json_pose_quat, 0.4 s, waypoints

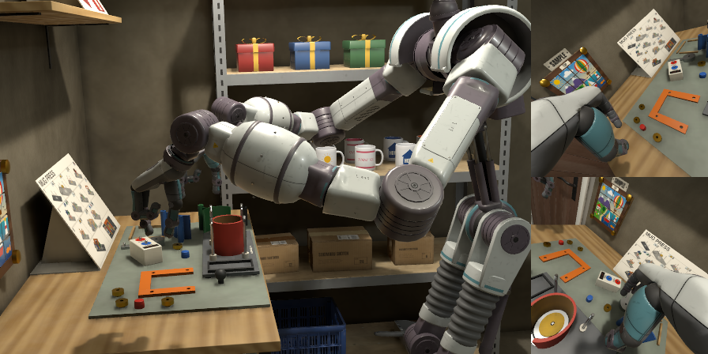R 717 -200 183, -2 5 -100, 95 31 0, 56, tips 22 6 153, 21 110 155, 8 55 93. L 794 293 219, 0 0 -100, -90 44 0, 14, tips 21 -34 153, 23 -83 155, 9 -54 92. Base. Camera 656 1652 623, -7 -97 -22, -100 8 -3
{"right": {"position": [0.717, -0.200, 0.183], "rotation": [0.024, -0.588, -0.808, -0.016], "gripper": 0.056, "thumb": [0.022, 0.006, 0.153], "index": [0.021, 0.110, 0.155], "middle": [0.008, 0.055, 0.093]}, "left": {"position": [0.794, 0.293, 0.219], "rotation": [0.002, -0.531, 0.848, -0.001], "gripper": 0.014, "thumb": [0.021, -0.034, 0.153], "index": [0.023, -0.083, 0.155], "middle": [0.009, -0.054, 0.092]}, "base": [0.000, 0.000, 0.000]}

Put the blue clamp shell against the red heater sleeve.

{"right": {"position": [0.746, -0.240, 0.176], "rotation": [0.020, -0.767, -0.641, -0.028], "gripper": 0.057, "index": [0.022, 0.110, 0.155]}, "left": {"position": [0.794, 0.293, 0.218], "middle": [0.008, -0.054, 0.092]}}
